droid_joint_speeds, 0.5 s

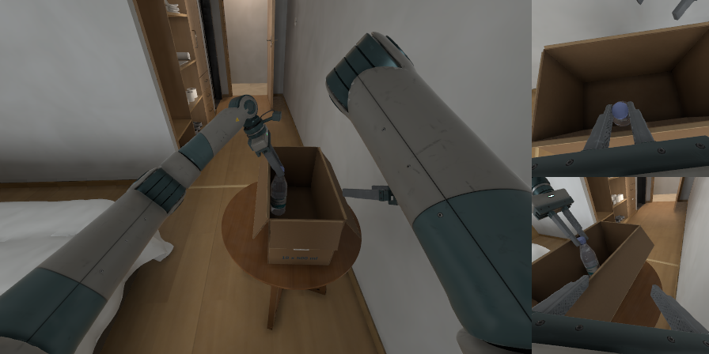R joints 114 -12 126 129 121 100 -132, 599 -327 804, 71 43 -55, 36 -90 -25, 128. L joints 75 3 -50 58 -105 94 -46, 742 -82 790, -3 -47 -88, -100 6 0, 30. Torso joints 482. Camera 144 -4 1221, 79 -3 -61, -4 -100 0

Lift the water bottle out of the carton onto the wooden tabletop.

[0.00, 0.00, 0.00, 0.00, 0.00, 0.00, 0.00, 0.00, 0.35, -0.07, 0.05, -0.12, 0.11, 0.16, 0.20, 1.00, 0.000]
